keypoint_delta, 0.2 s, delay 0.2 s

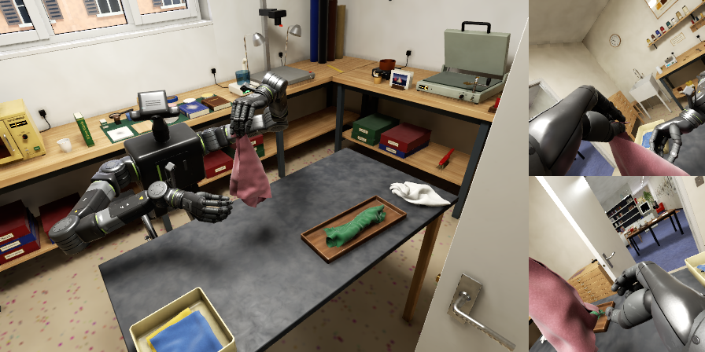R -165 598 794, 92 26 28, 33 -19 -92, 28, tips 15 25 124, 21 68 125, 4 69 126, -12 69 122, -27 71 109. L -118 396 875, -36 77 -54, 42 64 64, 0, tips 15 -39 125, 21 -53 126, 2 -48 125, -12 -47 122, -28 -49 109. Base. Camera 823, -4 54 84, 100 8 0

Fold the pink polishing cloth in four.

R494499542521490455502486460t500500500i500500500m500500500l500500500 L500500500t505461480i498524489m503509495l500500500 B500500500
